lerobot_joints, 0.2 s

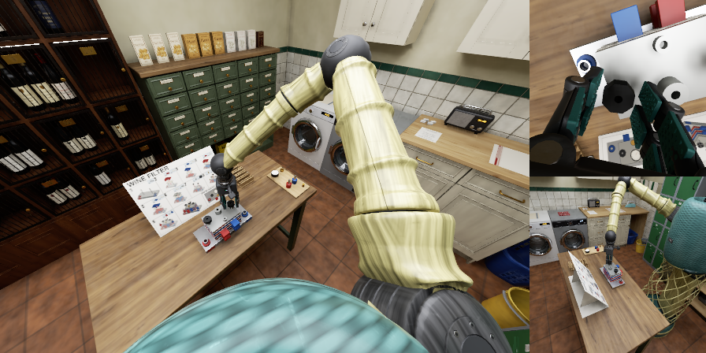R joints 117 23 40 113 103 47 -94, 653 -77 149, 0 0 -100, 23 97 0, 44. Torso joints 821. Base. Camera 126 -32 812, 66 -27 -70, -38 -92 0
{"j1.pos": 116.9, "j2.pos": 23.3, "j3.pos": 39.8, "j4.pos": 112.9, "j5.pos": 102.8, "j6.pos": 46.7, "j7.pos": -93.6, "grip.pos": 39, "t1.pos": 820.7, "forward.pos": 0.0, "left.pos": 0.0, "turn_left.pos": 0.0}

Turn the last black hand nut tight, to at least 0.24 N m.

{"j1.pos": 115.2, "j2.pos": 25.2, "j3.pos": 42.5, "j4.pos": 113.0, "j5.pos": 100.7, "j6.pos": 49.4, "j7.pos": -115.3, "grip.pos": 22, "t1.pos": 819.3, "forward.pos": 0.1, "left.pos": 0.0, "turn_left.pos": 0.0}
